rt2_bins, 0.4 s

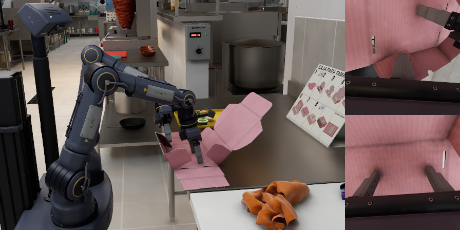R 504 -38 817, 21 2 -98, 7 -100 0, 90. L 410 75 843, 9 -64 -76, 6 -76 65, 0. Base. Camera 293 -1348 1366, 9 95 -28, 99 -10 -2

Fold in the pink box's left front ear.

0 128 128 128 128 128 128 47 140 166 136 129 120 134 255 128 128 128
